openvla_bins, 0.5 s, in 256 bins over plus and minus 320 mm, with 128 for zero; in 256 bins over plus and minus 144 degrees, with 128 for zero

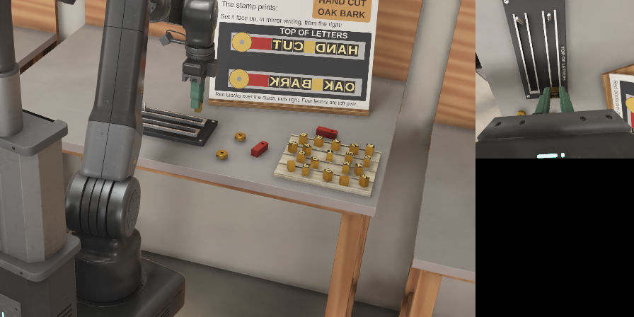R -98 -139 1917, -7 85 52, 27 -48 83, 17. Camera 1800, 7 -85 -52

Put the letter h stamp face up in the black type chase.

129 129 128 128 128 128 26
